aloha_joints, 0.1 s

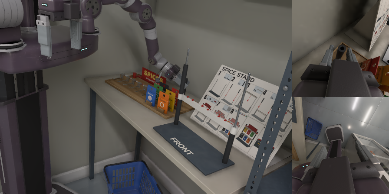R joints 0 -5 3 135 1 47 0, 298 -185 418, 1 1 -100, 0 -100 -1, 94. L joints 69 70 36 52 -74 -52 24, 405 610 103, 86 12 -50, 14 -99 0, 44. Torso joints 859. Base. Camera 795 -683 601, -40 82 -41, 88 47 10
[1.199, 1.230, 0.633, 0.907, -1.294, -0.902, 0.418, 0.46, -0.002, -0.086, 0.045, 2.364, 0.010, 0.813, -0.005, 1.00, 0.859, 0.000, 0.000, 0.000]

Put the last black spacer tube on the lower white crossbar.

[1.198, 1.230, 0.633, 0.907, -1.293, -0.901, 0.418, 0.46, -0.002, -0.086, 0.045, 2.363, 0.010, 0.813, -0.004, 1.00, 0.859, 0.000, 0.000, 0.000]
